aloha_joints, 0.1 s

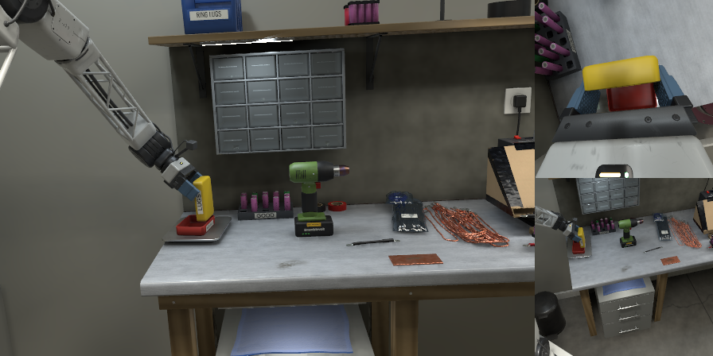R joints -30 12 19 102 -58 59 122, 771 275 142, 42 -59 -69, -82 -58 0, 85. Camera -94 -948 504, 67 71 -22, 72 -69 -5
[-0.521, 0.201, 0.339, 1.776, -1.009, 1.027, 2.121, 0.90]

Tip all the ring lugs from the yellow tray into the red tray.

[-0.551, 0.205, 0.359, 1.777, -1.115, 1.099, 2.212, 0.86]
